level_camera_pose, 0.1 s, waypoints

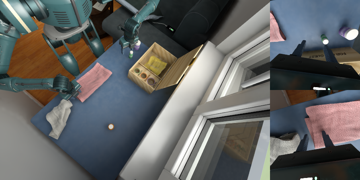R -240 805 231, 5 100 5, 60 -7 79, 46. L 67 717 534, 0 100 0, 84 -1 54, 62. Base. Camera 1576, 16 93 33, 99 -17 0
R440701308505600505560493579046 L517679383500600500584499554062 B500500500

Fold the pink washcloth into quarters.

R440705309505600505560493580046 L517679383500600500585500553062
